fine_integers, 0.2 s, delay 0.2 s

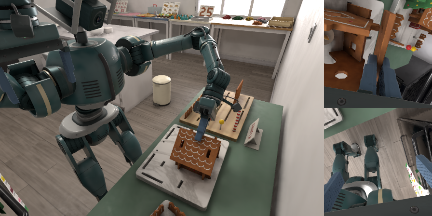R 270 -239 393, 0 0 -100, 0 -100 0, 110. L 504 65 158, 12 -70 -71, 13 -70 71, 6. Base. Camera 700 -355 573, -54 64 -55, 77 64 -1
26968,-23934,39272,-31405,14,-6,11000,50352,6524,15815,23489,2081,836,619,0,0,0

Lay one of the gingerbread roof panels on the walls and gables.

26963,-23935,39272,-31406,13,-7,11000,50231,7168,15150,23554,2113,767,17,2,3,0
